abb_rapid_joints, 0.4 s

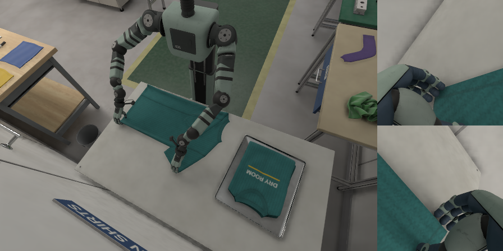R joints 36 54 120 85 26 32 -94, 533 -317 820, 2 0 -100, 100 0 2, 41, tips 13 13 104, 18 67 105, 3 66 105, -10 66 102. L joints 53 21 115 50 28 34 -99, 651 172 822, 1 0 -100, -100 0 -1, 53, tips 12 -7 105, 18 -72 105, 3 -72 105, -11 -72 102. Torso joints 840. Base. Camera 836 429 1859, -38 -26 -89, -44 90 -8
T_ROB_R: MoveAbsJ [35.9,54.4,120.2,85.4,26.0,31.6,-94.1], vmax, fine, tool0;
T_ROB_R: g_MoveTo 40.8;
T_ROB_R: Set_thumb [12.9,13.5,104.4];
T_ROB_R: Set_index [17.7,67.5,104.9];
T_ROB_R: Set_middle [3.2,66.3,105.2];
T_ROB_R: Set_ring [-10.1,65.5,101.9];
T_ROB_L: MoveAbsJ [53.3,20.9,115.5,49.5,28.0,33.5,-99.3], vmax, fine, tool0;
T_ROB_L: g_MoveTo 52.5;
T_ROB_L: Set_thumb [12.4,-6.6,104.6];
T_ROB_L: Set_index [17.6,-71.7,105.2];
T_ROB_L: Set_middle [3.3,-71.7,105.2];
T_ROB_L: Set_ring [-10.5,-72.1,102.5];
Set_torso [839.8];
Set_base [0.0,0.0,0.0];

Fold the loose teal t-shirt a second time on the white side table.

T_ROB_R: MoveAbsJ [35.9,52.9,120.2,82.8,25.1,30.8,-95.5], vmax, fine, tool0;
T_ROB_R: g_MoveTo 39.3;
T_ROB_R: Set_thumb [13.0,13.6,104.2];
T_ROB_R: Set_index [17.6,64.8,104.6];
T_ROB_R: Set_middle [3.3,65.6,105.9];
T_ROB_R: Set_ring [-10.1,66.1,101.9];
T_ROB_L: MoveAbsJ [53.1,20.0,114.7,47.4,26.7,32.2,-99.9], vmax, fine, tool0;
T_ROB_L: g_MoveTo 52.7;
T_ROB_L: Set_thumb [12.6,-6.2,104.6];
T_ROB_L: Set_index [17.6,-71.0,105.2];
T_ROB_L: Set_middle [3.4,-71.2,105.2];
T_ROB_L: Set_ring [-10.5,-71.5,102.5];
